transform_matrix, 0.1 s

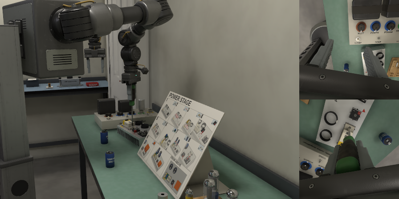R 458 -27 204, 0 0 -100, -90 -44 0, 29. L 439 271 311, 0 0 -100, 82 -57 0, 60. Base. Camera -441 -1248 490, 63 76 -19, 77 -64 -1
right matrix: 0.441 -0.897 0.003 0.458 -0.897 -0.441 -0.001 -0.027 0.002 -0.003 -1.000 0.204; gripper: 0.029
left matrix: 0.572 0.820 0.001 0.439 0.820 -0.572 0.002 0.271 0.002 0.000 -1.000 0.311; gripper: 0.060
base: 0.000 0.000 0.000

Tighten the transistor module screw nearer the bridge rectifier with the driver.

right matrix: 0.845 -0.535 0.003 0.457 -0.535 -0.845 0.001 -0.026 0.002 -0.002 -1.000 0.205; gripper: 0.000
left matrix: 0.572 0.821 0.002 0.438 0.821 -0.572 0.001 0.271 0.002 0.001 -1.000 0.311
